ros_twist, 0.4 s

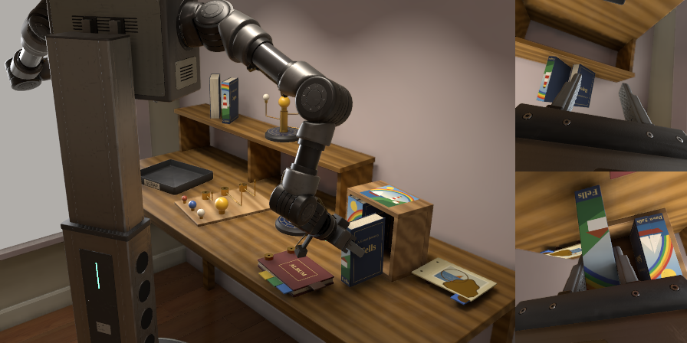R 26 -652 115, 59 -48 -65, 63 78 0, 37. L 552 256 324, 73 -24 -64, 32 95 1, 59. Base. Camera -1219 -858 788, 88 33 -35, 35 -93 0

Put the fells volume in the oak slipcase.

right_twist: {linear: {x: 0.023, y: -0.018, z: -0.009}, angular: {x: -0.01, y: -0.01, z: 0.00}}
right_gripper: {position: 0.027}
left_twist: {linear: {x: 0.000, y: 0.000, z: 0.000}, angular: {x: 0.00, y: 0.00, z: 0.00}}
left_gripper: {position: 0.059}
cmd_vel: {linear: {x: 0.000, y: 0.000}, angular: {z: 0.000}}
